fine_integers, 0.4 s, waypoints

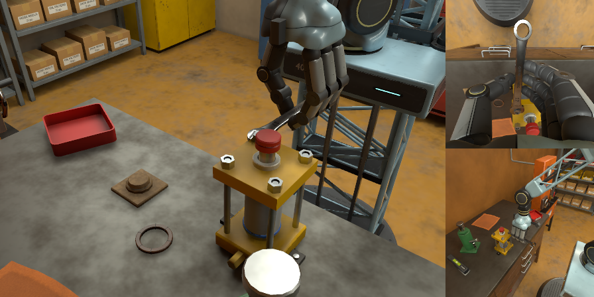R 483 89 1071, 0 7 -100, 6 100 7, 11, tips 0 -20 176, 30 15 178, 0 14 178, -30 14 178. Base. Camera 1010 342 1398, -65 -49 -58, -61 79 0
48296,8928,107117,-974,-31328,-1170,1147,0,-2031,17563,3034,1524,17763,0,1446,17825,-3034,1408,17836,0,0,0

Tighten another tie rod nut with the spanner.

49578,12737,107172,-7085,-30715,-1173,15,0,352,16491,3034,324,17263,0,-154,17125,-3034,178,17317,13,0,-5
